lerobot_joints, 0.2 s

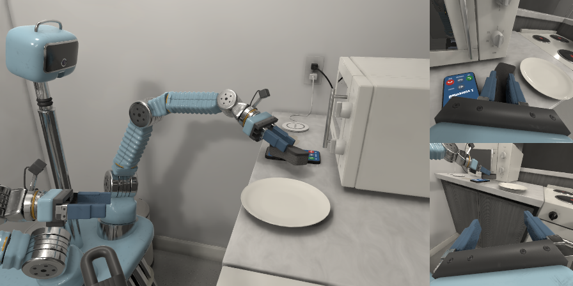R joints -24 -57 -14 136 5 26 126, 317 -257 928, 89 44 -12, 45 -84 30, 94. L joints -43 26 -37 66 34 32 139, 700 61 986, 82 -45 -34, -48 -88 0, 25. Torso joints 245. Camera 719 -776 1335, -24 89 -39, 97 26 0
{"right_j1.pos": -24.4, "right_j2.pos": -57.0, "right_j3.pos": -13.8, "right_j4.pos": 136.0, "right_j5.pos": 5.3, "right_j6.pos": 26.5, "right_j7.pos": 126.2, "right_grip.pos": 100, "left_j1.pos": -43.2, "left_j2.pos": 26.5, "left_j3.pos": -37.3, "left_j4.pos": 66.1, "left_j5.pos": 34.0, "left_j6.pos": 32.2, "left_j7.pos": 138.9, "left_grip.pos": 26, "t1.pos": 245.4}

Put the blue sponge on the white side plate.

{"right_j1.pos": -24.5, "right_j2.pos": -57.0, "right_j3.pos": -13.9, "right_j4.pos": 136.0, "right_j5.pos": 5.3, "right_j6.pos": 26.5, "right_j7.pos": 126.1, "right_grip.pos": 100, "left_j1.pos": -42.4, "left_j2.pos": 32.1, "left_j3.pos": -33.5, "left_j4.pos": 59.2, "left_j5.pos": 35.9, "left_j6.pos": 35.9, "left_j7.pos": 138.3, "left_grip.pos": 23, "t1.pos": 245.4}
